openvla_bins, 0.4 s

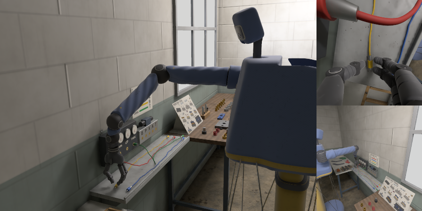R -244 431 1639, 3 97 24, 97 2 -24, 21, tips 0 -22 177, 15 21 178, -15 20 178. Base. Camera 841, -4 -97 -24

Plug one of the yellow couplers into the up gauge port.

132 139 132 128 128 128 35 128 128 128 128 128 128 128 128 128 128 128 128
